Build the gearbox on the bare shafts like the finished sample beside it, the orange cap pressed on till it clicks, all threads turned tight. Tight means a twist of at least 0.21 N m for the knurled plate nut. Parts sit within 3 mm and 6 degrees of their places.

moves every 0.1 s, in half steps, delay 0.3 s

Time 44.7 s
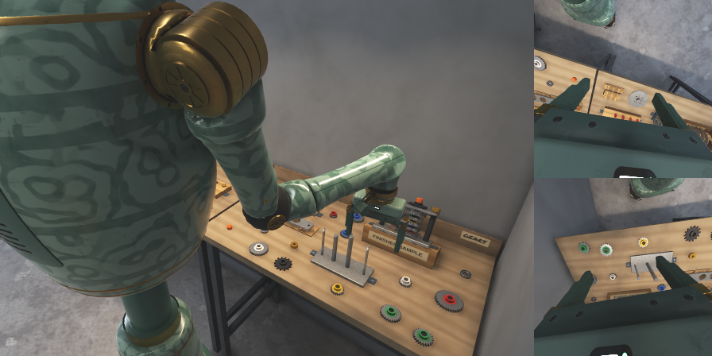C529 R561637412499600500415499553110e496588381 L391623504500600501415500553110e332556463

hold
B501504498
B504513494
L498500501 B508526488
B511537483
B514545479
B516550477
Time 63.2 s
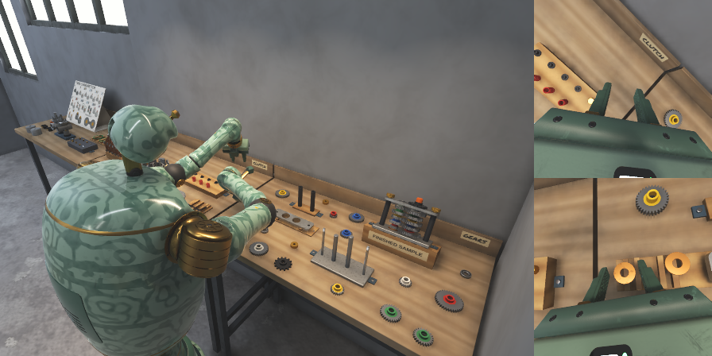C529 R477695549531579553586500449051e491645454 L464663588506587549599500489041e407648523

R503494495
R510480487
R524466470
R541460449
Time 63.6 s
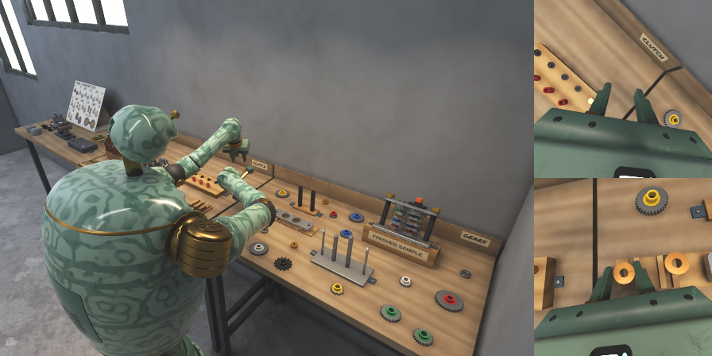C529 R477695548532579553586500449036e491645454 L464664588506587549599500489041e407648523

R557460431500498500500
R565462424
R568464419
R568466419
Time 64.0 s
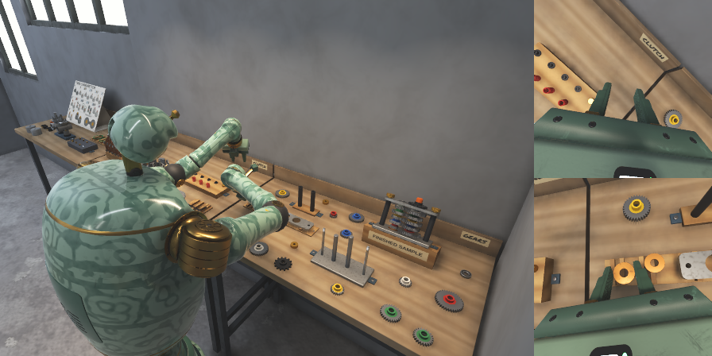C529 R483688541531579553586500449036e500644450 L464664588506587549599500489041e407648523

R570468418
R570468418
R568468416
R568468416500498500500
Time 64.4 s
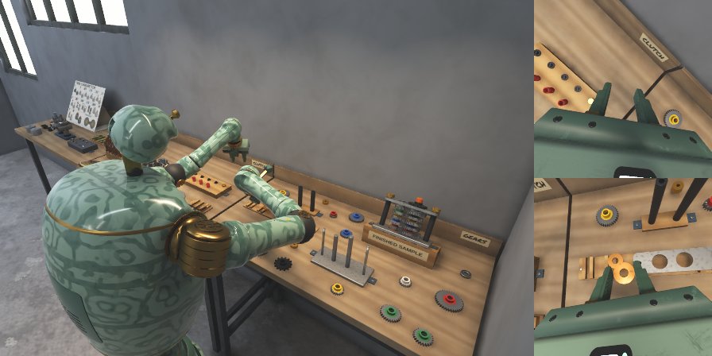C529 R495682526531578554587501450036e518643436 L464664588506587549599500489041e407648523

R567470417
R568470419
R568470419497500500500
R568470416
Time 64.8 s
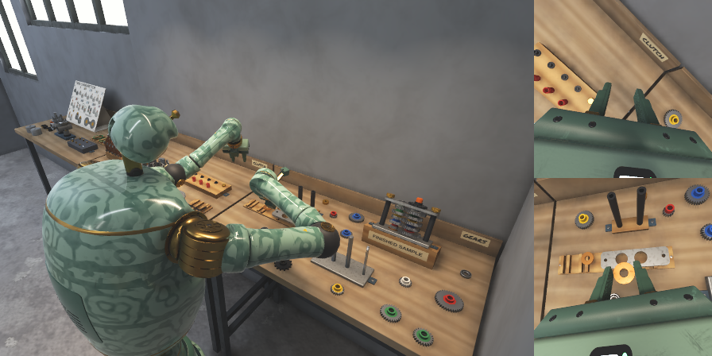C529 R510675508530578554587501450036e531640418 L464664588506587549599500489041e407648523

R568468416
R568468416
R570470418500498500500
R570472418
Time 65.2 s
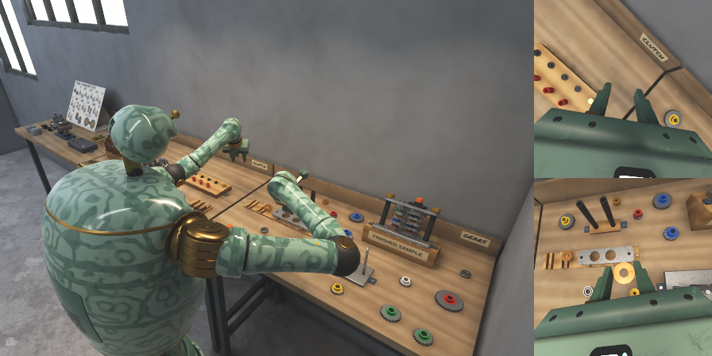C529 R524669491530579554587500451036e539635397 L464664588506587549599500489041e407648523

R567476420
R563482423
R551494436
R534506457
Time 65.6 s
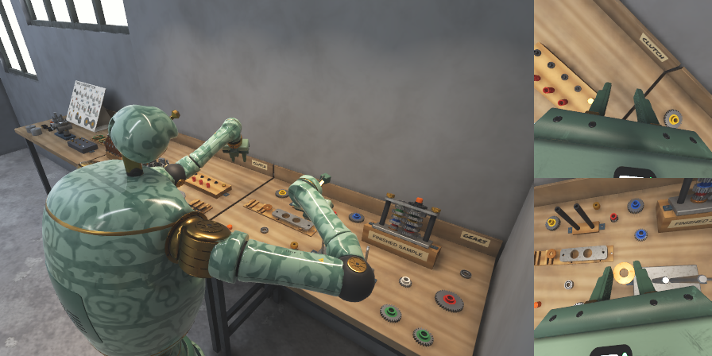C529 R540662472529579554588501452036e539629374 L464664588506587549599500489041e407648523

R518510478
R507506492
hold
hold
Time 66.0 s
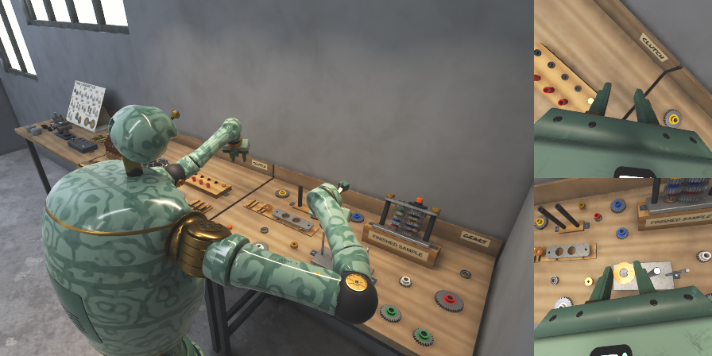C529 R549661460529579554588501452036e536624358 L464663587506587549599500489041e407648523

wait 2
R503502500
R507508502
R504518502
R500524500
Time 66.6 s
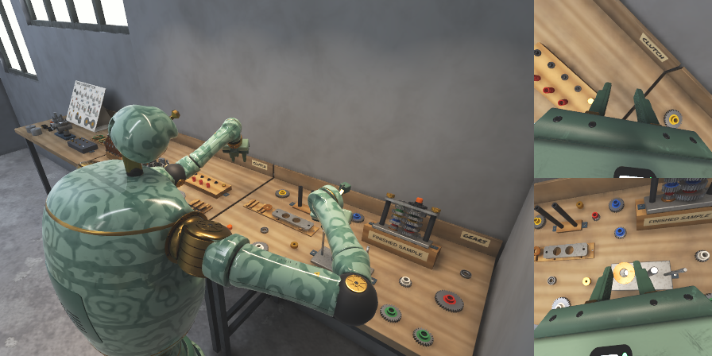C529 R550662459529579554588500452036e535624357 L464664588506587549599500489041e407648523

R500526500
R499530498
R499540498
R499552498
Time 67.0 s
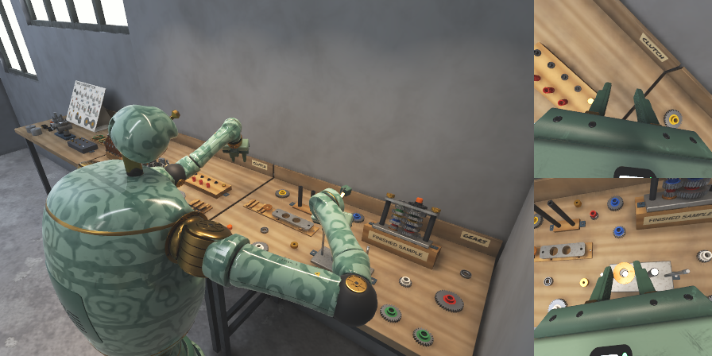C529 R551666460529579554588501452036e535625357 L464664588506587549599500489041e407648523

R498566501
R498574501
R500576500
R498570501
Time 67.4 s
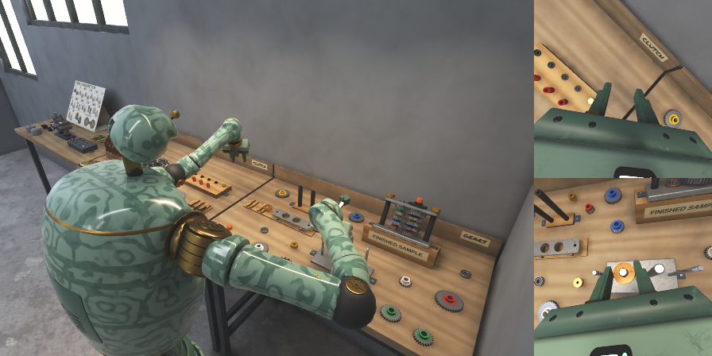C529 R551673460530579554587500452036e535627357 L464663587506587549599500489041e407648523

R497552500
R499534498500498500510
R499516498500498500507
R499504498
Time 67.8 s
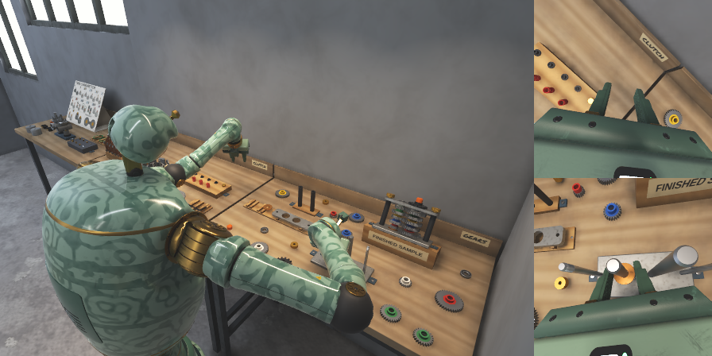C529 R551690460529579554588501452036e535632359 L464663587506587549599500489041e407648523

hold
hold
hold
R500480500
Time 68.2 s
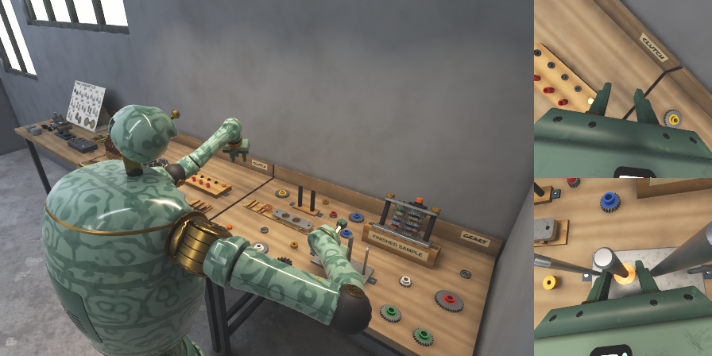C529 R551695460529579554588500452043e535634359 L464664588506587549599500489041e407648523

R500456500
R499430498
R499410498
R500394500
R497392503e504468499
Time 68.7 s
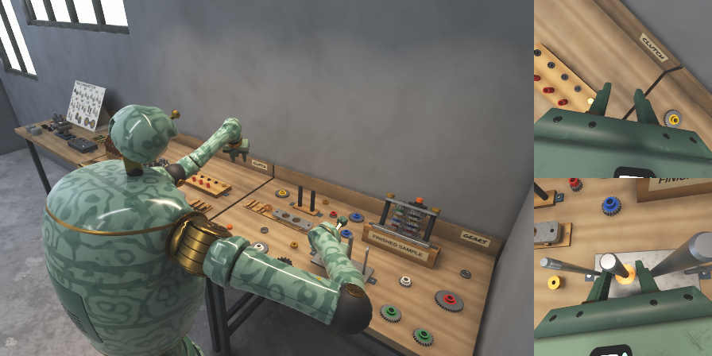C529 R551692460529579554588501452043e535633359 L464664588506587549599500489041e407648523

R489404512500502500500e508476516
R477418529500504500508e515486537
R460456556500508500500
R445492578500510500500
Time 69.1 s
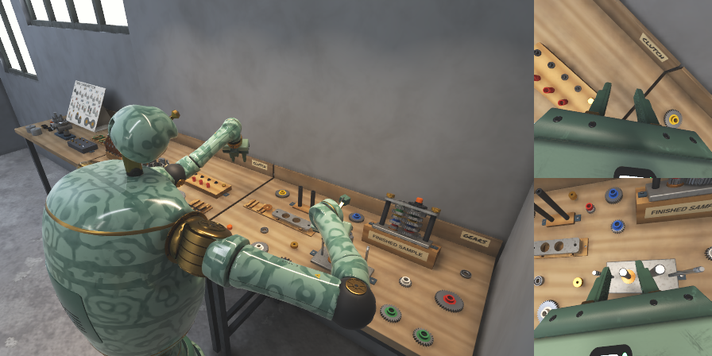C529 R551670460529579554588500452043e535626357 L464664588506587549599500489041e407648523

R437514587500510500500
R437520587500510500500
R437524584500510500500
R436524586500510500500
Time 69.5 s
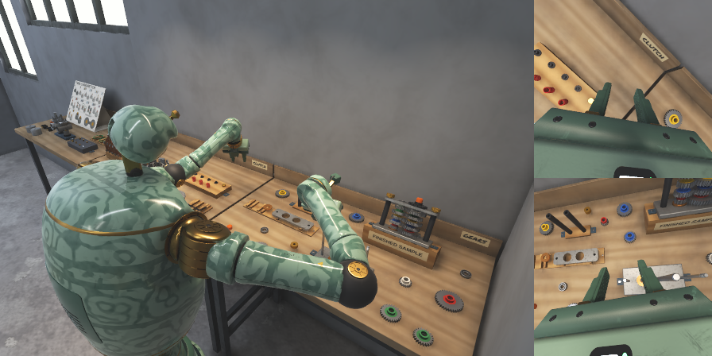C529 R545660468531579553586500449051e539627371 L464663587506587549599500489041e407648523

R436524586502510499500
R434526584502510499500
R437526582500510500500
R437526584501510502500
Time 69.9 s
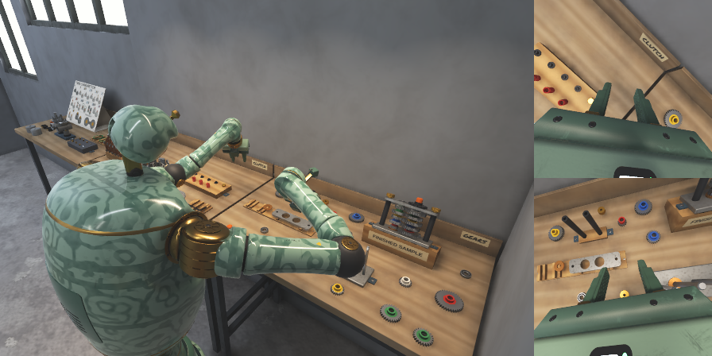C529 R532665487535579550582500443051e539632396 L464663587506587549599500489041e407648523

R437526584501510502500
R437526582500510500500
R437528582502508499500
R437530582502508499500
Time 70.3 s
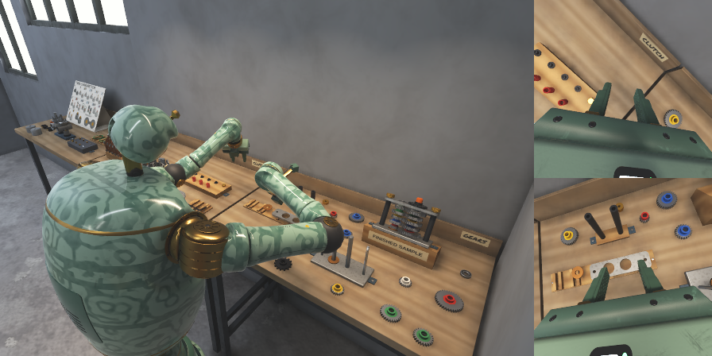C529 R517671508539579547577500436051e532635419 L464663588506587549599500489041e407648523

R442534578501508502500
R449536570501508502500
R464536547
R479530525502502499500
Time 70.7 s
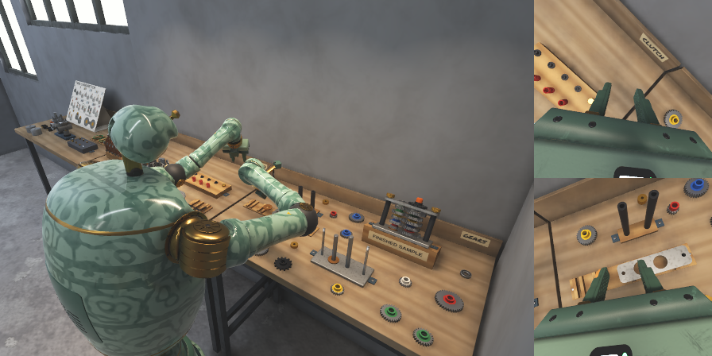C529 R506676523542579544573500431051e518638439 L464664588506587549599500489041e407648523

R495518509
hold
hold
R499500498
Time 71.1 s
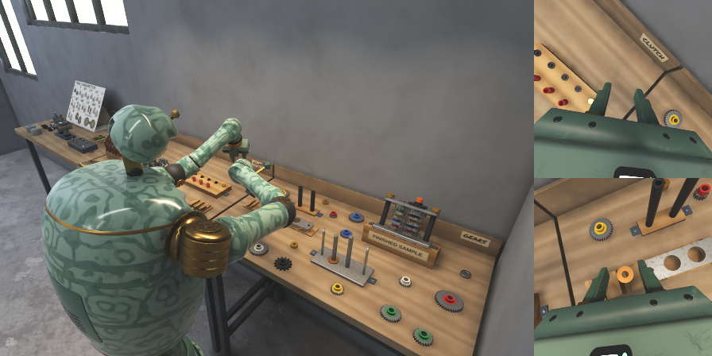C529 R496684536544579542569500428051e505640449 L464664588506587549599500489041e407648523

R499502498
R499512498
R500526497
R500534497
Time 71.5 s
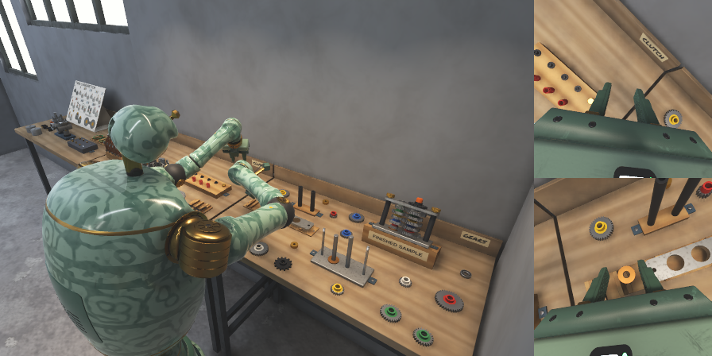C529 R496685537545579543569500428051e504640449 L464664588506587549599500489041e407648523

R499536498
R499530498
R499520498
R500508500
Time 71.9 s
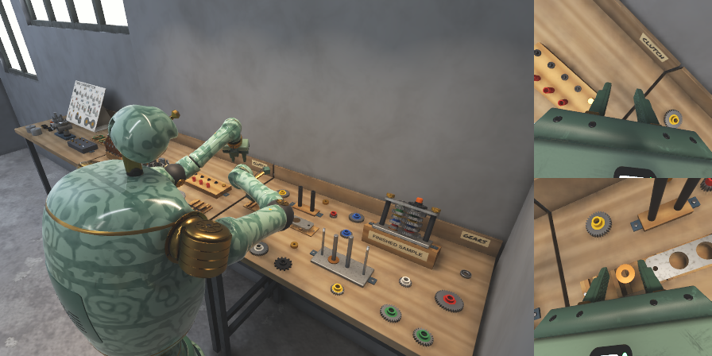C529 R496690537545579542569500428051e504643448 L464664588506587549599500489041e407648523

hold
hold
R500500500498502501460
R500500500498502501460
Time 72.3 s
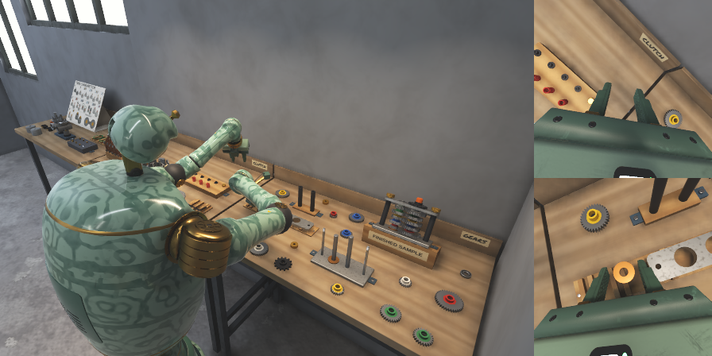C529 R496695537545579543569500428051e503645448 L464663587506587549599500489041e407648523

R500500500500500500460
R502500499500500500490
R502498499500500500490
R502482499500500500490
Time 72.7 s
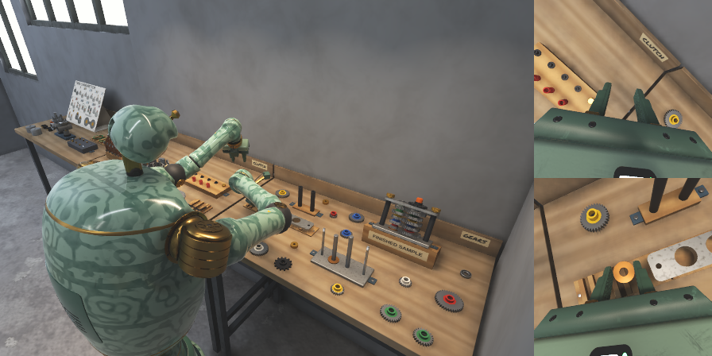C529 R496695537545579542568500427036e503645448 L464664588506587549599500489041e407648523

R503460495
R512436483500498500500
R525424467500496500500
R540426447500494500500e567466461
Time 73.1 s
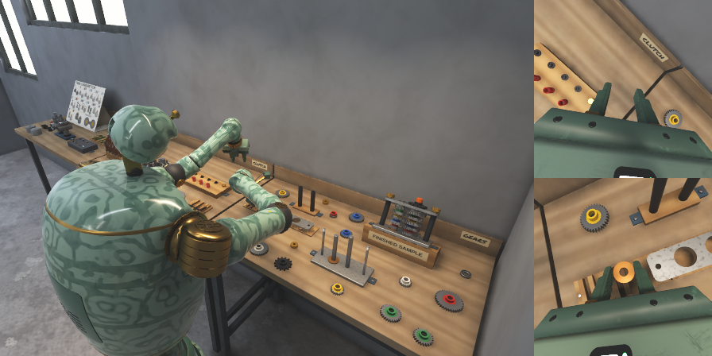C529 R496694537544579542569500427036e503644448 L464664588506587549599500489041e407648523

R551436433500494500500
R559450424500494500500
R563462418499492498500
R566470416499492498500
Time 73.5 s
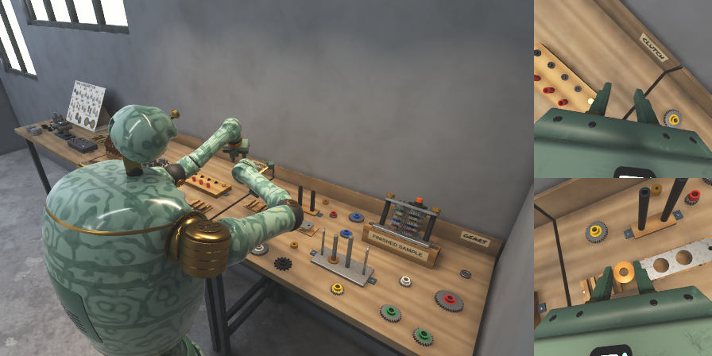C529 R499681532543579544570501429036e513639443 L464664588506587549599500489041e407648523

R567476415498492501500
R567478415498492501500
R566480413500490500500
R566480413499490498500
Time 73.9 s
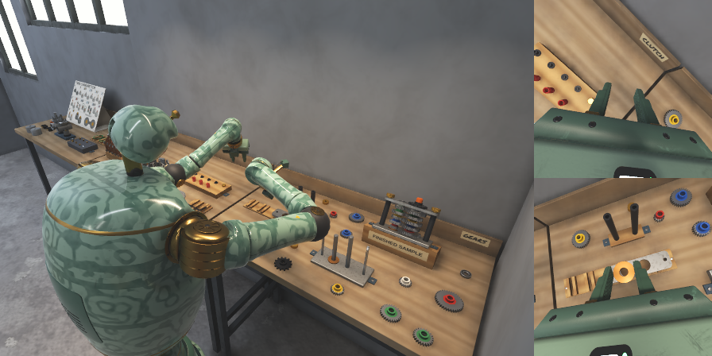C529 R512671516541578546574500433036e528635426 L464664588506587549599500489041e407648523

R566480413497492500500
R567480415498492501500
R566480416500492500500
R564480414500490500500
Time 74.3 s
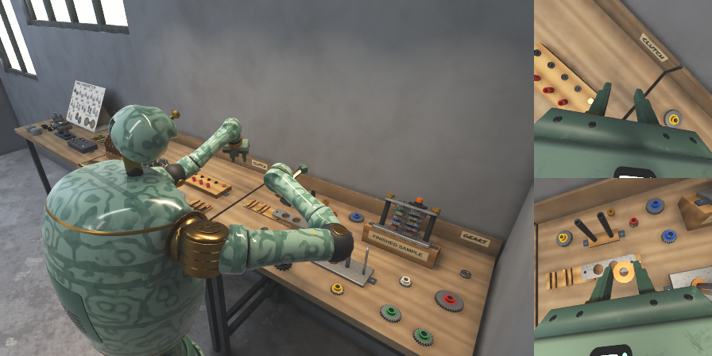C529 R527666496538578549579500439036e538633404 L464664588506587549599500489041e407648523

R566480413500490500500
R566482416500492500500
R566484416499492498500
R561490420499492498500
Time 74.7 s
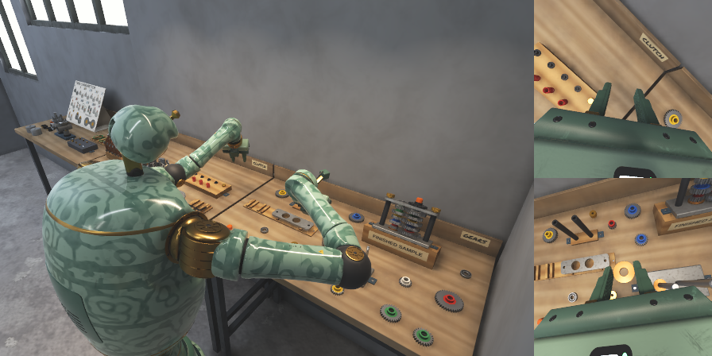C529 R539663480535579551582500443036e540629380 L464664588506587549599500489041e407648523

R558494425500492500500
R541504446500494500500
R523514468
R510512487
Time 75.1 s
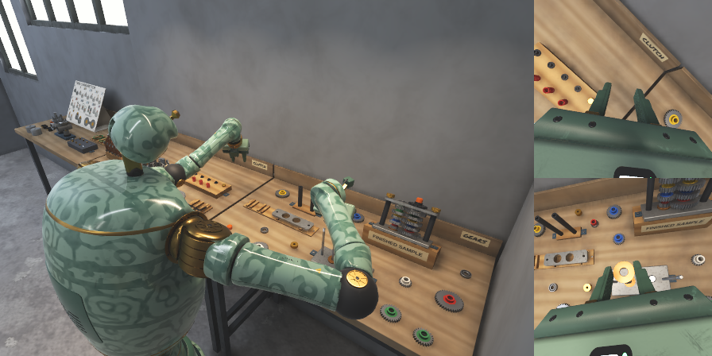C529 R555659460531579553586500449036e536624358 L464664588506587549599500489041e407648523

R502504496
hold
hold
R499510498
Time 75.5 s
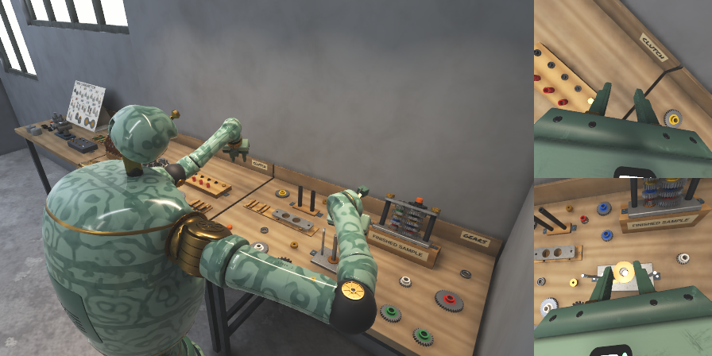C529 R561661452530579554588500452036e533621351 L464664587506587549599500489041e407648523

R499522498
R499532498
R499542498
R498558501
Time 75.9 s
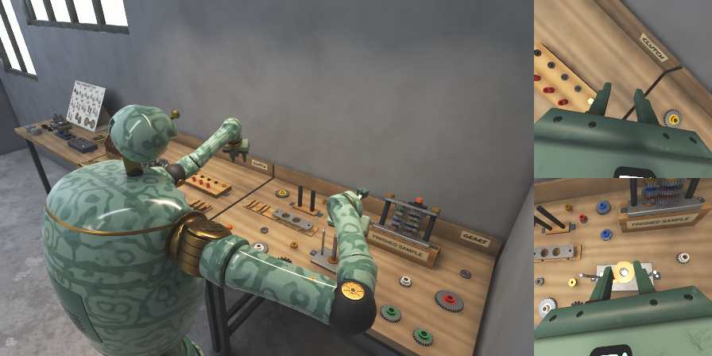C529 R561663452530579554588500452036e532621350 L464664588506587549599500489041e407648523

R498570501
R499574498
R499576498
R498572501
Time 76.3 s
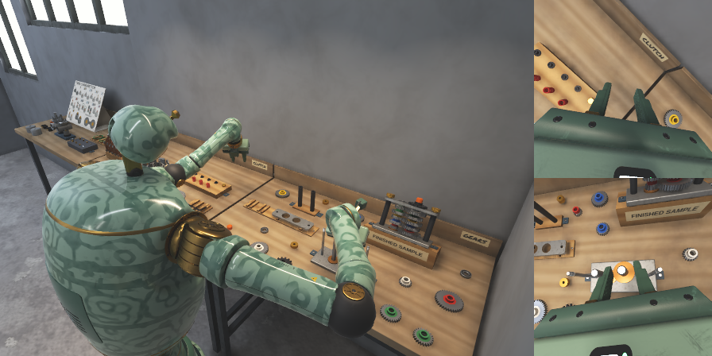C529 R561673452530579554588500452036e532623351 L464663587506587549599500489041e407648523

R498564501
R497548500
R499532498500498500510
R500514500500498500507
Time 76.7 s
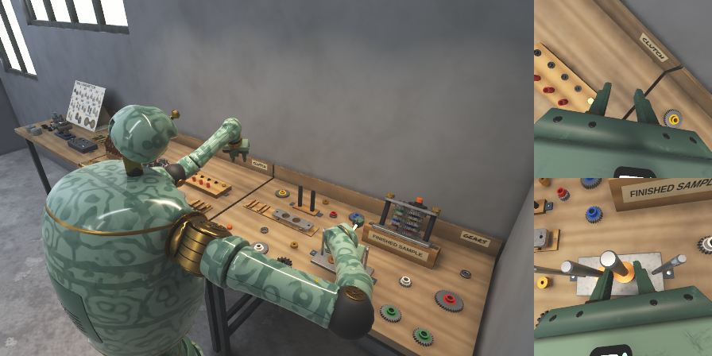C529 R561689452530579554588500452036e533627352 L464663587506587549599500489041e407648523

hold
hold
hold
hold
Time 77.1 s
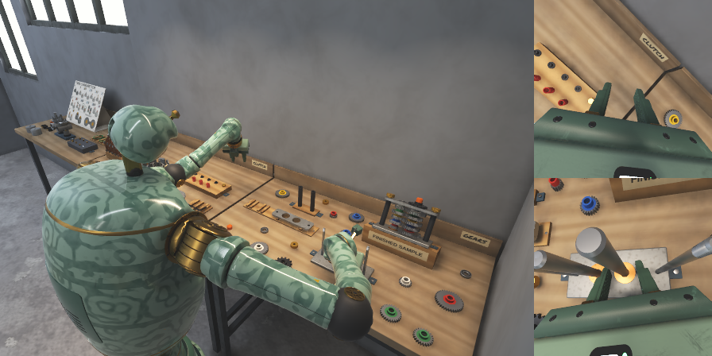C529 R561694452529578555588500452043e533629353 L464663588506587549599500489041e407648523

R499486498 L511500491
R499464498 L523500481501500502500
R502434499 L536498471
R500416497 L540498467
R499402498 L537498473
R500398500 L528500480
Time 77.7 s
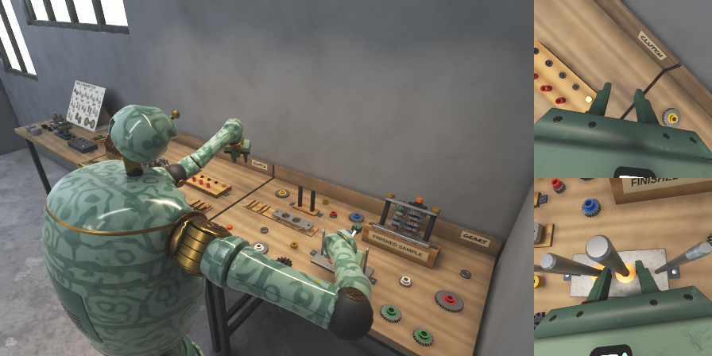C529 R560691452529579555588500452043e533628353 L466664586506587549599500489041e409648522

R499398506 L514500489
R500410516498500501500
R503448549495500504500e524508555
R508492583493498503497e534520593
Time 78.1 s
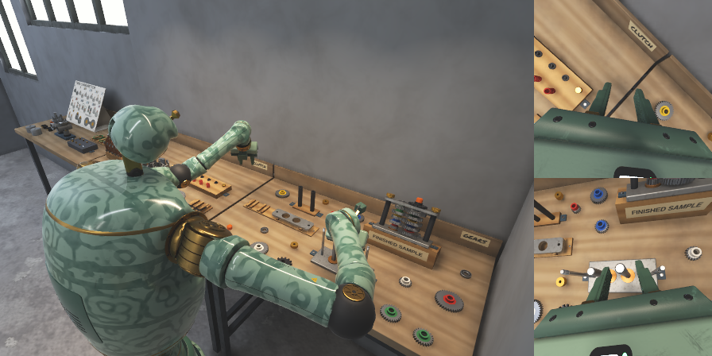C529 R561672452529579554588500452043e532623350 L474664580505587550599501489041e414647519

R511518602493498503500
R511524602493498503500
R508526599493498503500
R508526599494498502500
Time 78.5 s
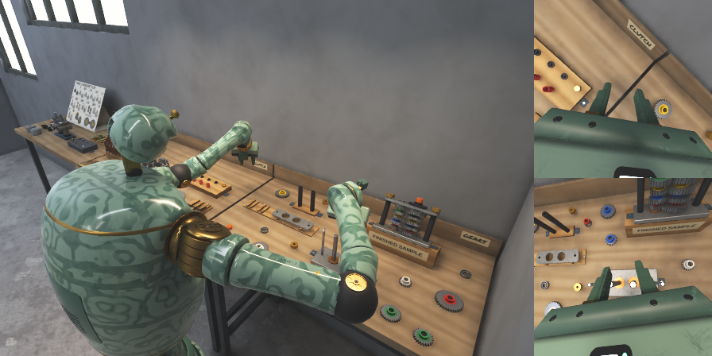C529 R562660461527581552588501453040e537624361 L474664580505587550599500489041e414647519

R509526593494498502500
R507524585494498502500
R505518566496498501500
R504512543 L499498498
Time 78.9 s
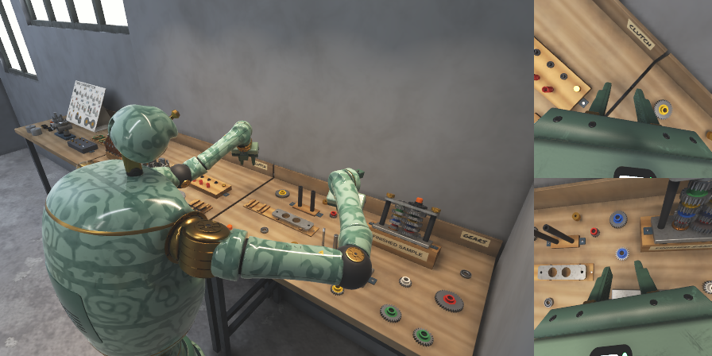C529 R564666483524585548589501455040e540629385 L474664580505587550599500489041e414647519

R504506520
hold
hold
R499500498
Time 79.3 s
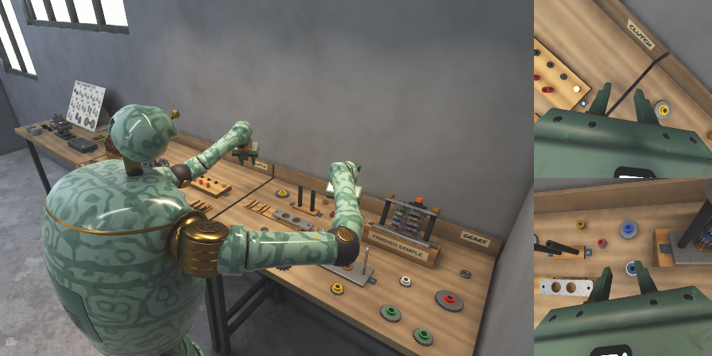C529 R565670497521587545590501456040e539631402 L474664580505587550599500489041e414647519

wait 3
L499498498
hold
hold
B500499499
B502495491
L500498497 B505486476
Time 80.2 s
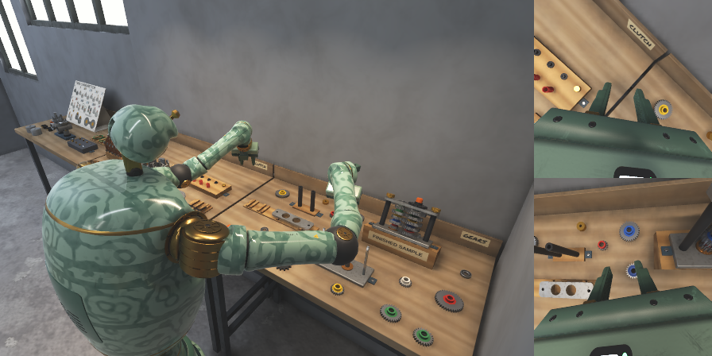C529 R566670498522586545590500456040e538631402 L474664580505587550599500489041e414647519

B509476459
B511467445
B513462435
B513459431
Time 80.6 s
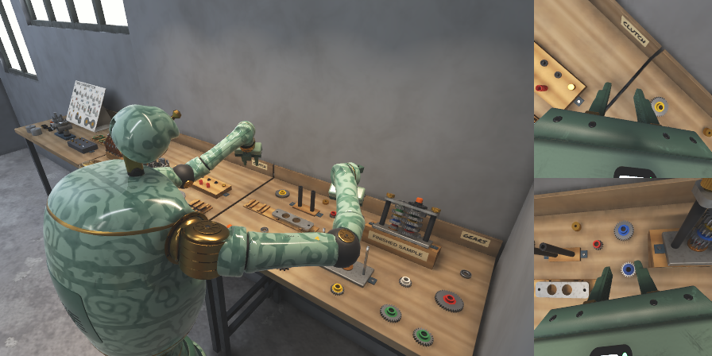C529 R568670495523586545589500454040e541631398 L478664578507587549599500487041e420647518

R499498498500500500500 B513460432
B512463437
B511469446
R496496501 B509477460
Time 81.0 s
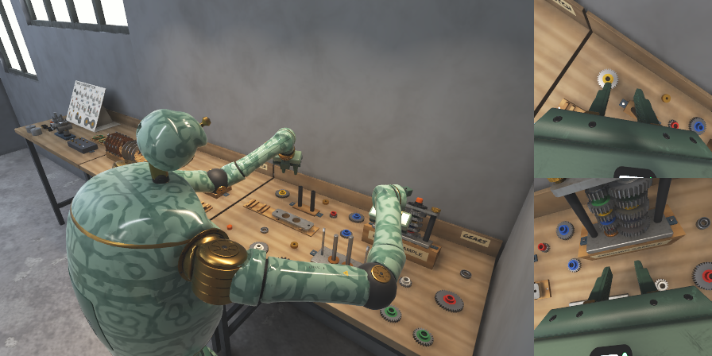C529 R598670455531586540579500438040e551631367 L526664554516587547595500468041e454647507

B505486477
hold
hold
hold
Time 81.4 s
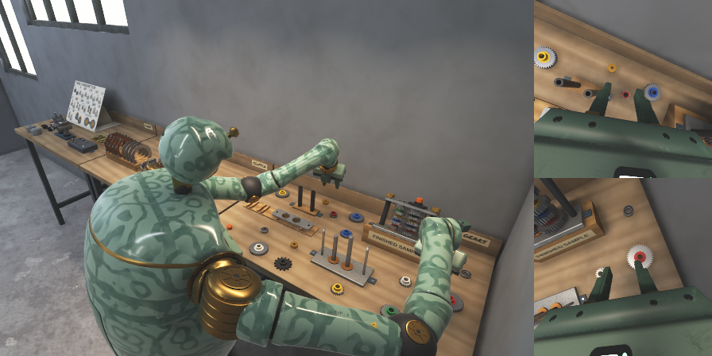C529 R616671417537586534568501426040e556631339 L561664527523587545588501453041e482647492

hold
hold
hold
hold
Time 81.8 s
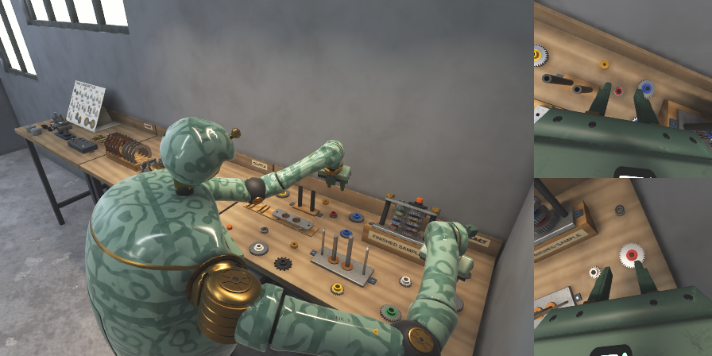C529 R617670415537586534567500426040e556631336 L563664525524587544588500452041e484647491

hold
hold
R513512503 L498512501
R528528509 L497528503
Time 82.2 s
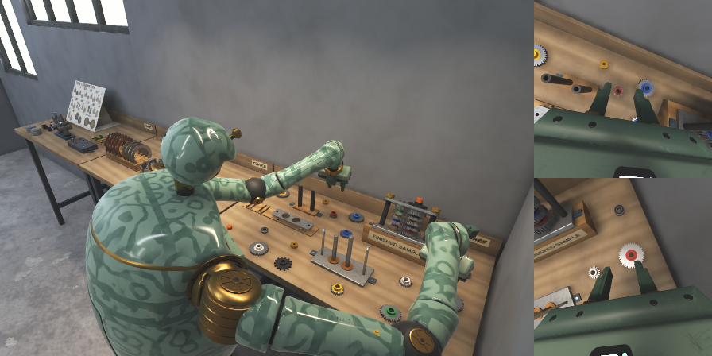C529 R617670414537586534567500425040e556631336 L563664524524587544588500452041e485647491

R544550516 L495552504
R551560515499502498500 L497566503
R539556510 L497572503
R521544506 L497568500
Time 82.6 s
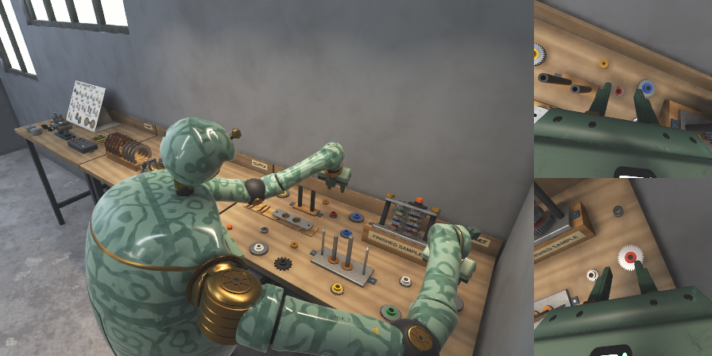C529 R620673415537587534567500425040e556632339 L563667525524587544588500452041e484648491

R507524502 L499552498
R502506499500500500500 L497536500
L497516500
hold
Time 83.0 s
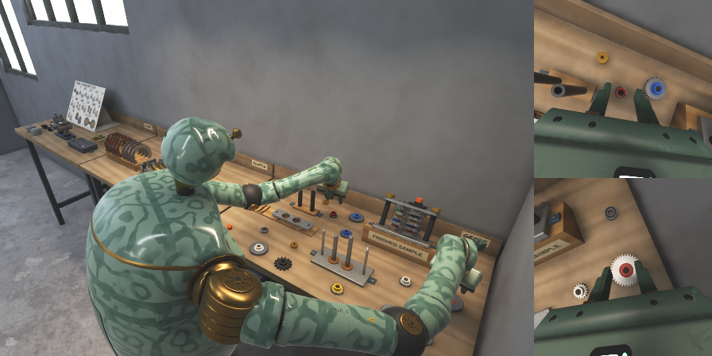C529 R628685418537587533566500425040e556637348 L563681525523587544588501452041e480654492

hold
R500500500
hold
hold
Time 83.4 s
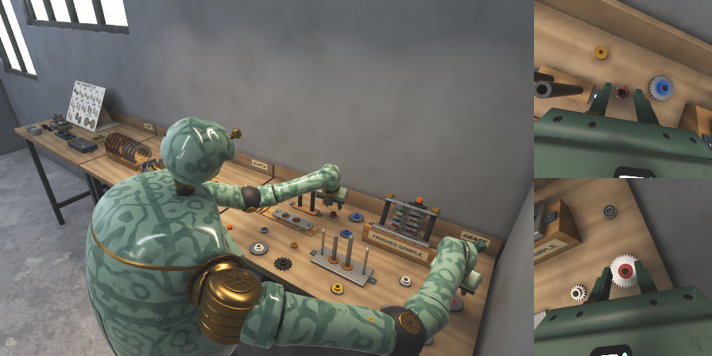C529 R628686418537587533566500425040e556637349 L562686525524587544588500452041e479656492

L503510500
L506524501
L505534503
L503534503
L500528500
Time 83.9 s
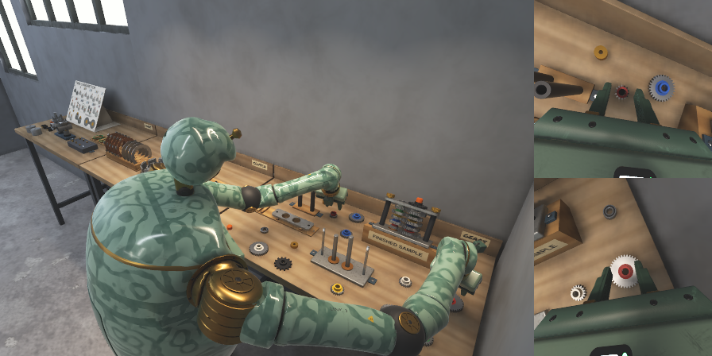C529 R628686418537587533566500425040e556637349 L563687525524587544588501452041e479655492

L499518498
hold
L500502500
hold
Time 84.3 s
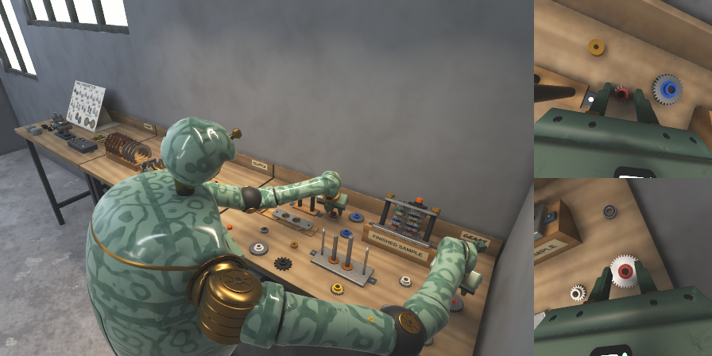C529 R629686418537587533566500425040e556637349 L564694526523587544588501452041e479656491

L500498500499500498460
L499498498
hold
hold
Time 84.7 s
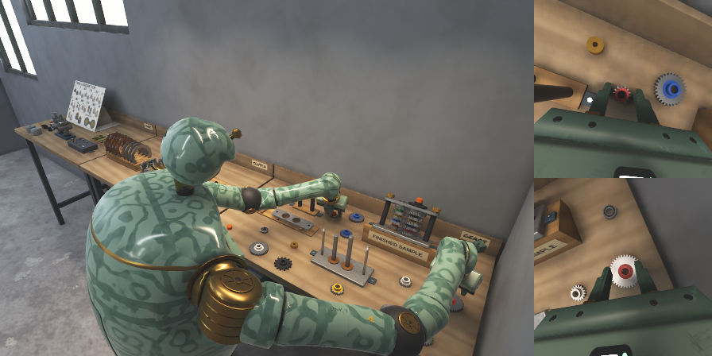C529 R629686418537587533566500425040e556637349 L564695526524587544588501452041e479656491

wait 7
L500498500500500500510
L500498500500500500506
hold
hold
